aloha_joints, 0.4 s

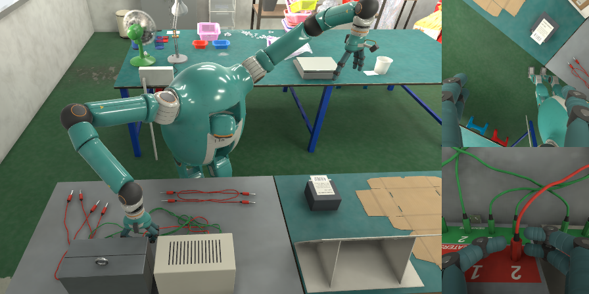R joints 88 113 -107 115 92 -53 -43, 321 -519 98, 8 -4 -100, 49 87 1, 20, tips 0 -19 130, 12 18 131, -12 18 131. L joints 154 84 -112 79 -57 115 -66, 397 382 522, 0 0 -100, 0 -100 0, 126, tips 0 75 145, 12 -74 147, -12 -74 147. Torso joints 471. Base. Camera 947 -673 1052, -59 47 -65, 61 79 2
[2.696, 1.466, -1.956, 1.371, -0.997, 2.013, -1.156, 1.00, 0.000, 0.075, 0.145, 0.012, -0.074, 0.147, -0.012, -0.074, 0.147, 1.543, 1.979, -1.862, 2.002, 1.613, -0.932, -0.753, 0.16, 0.000, -0.019, 0.130, 0.012, 0.018, 0.131, -0.012, 0.018, 0.131, 0.471, 0.000, 0.000, 0.000]

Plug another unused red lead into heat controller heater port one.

[2.697, 1.467, -1.956, 1.371, -0.997, 2.013, -1.156, 1.00, 0.000, 0.075, 0.145, 0.012, -0.074, 0.147, -0.012, -0.074, 0.147, 1.553, 1.991, -1.845, 2.002, 1.626, -0.958, -0.764, 0.15, 0.000, -0.019, 0.129, 0.012, 0.017, 0.131, -0.012, 0.018, 0.131, 0.471, 0.000, 0.000, 0.000]
